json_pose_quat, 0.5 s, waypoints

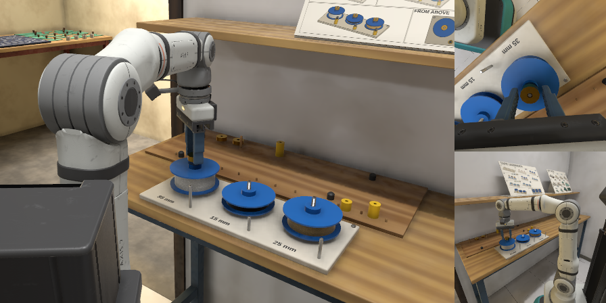R 444 -136 83, 0 0 -100, 95 31 0, 40. Base. Camera -397 -123 438, 92 -9 -38, -9 -100 3
{"arm": {"position": [0.444, -0.136, 0.083], "rotation": [0.000, -0.589, -0.808, 0.002], "gripper": 0.040}, "base": [0.000, 0.000, 0.000]}

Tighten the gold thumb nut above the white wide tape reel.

{"arm": {"rotation": [0.000, -0.313, -0.950, 0.002], "gripper": 0.020}}
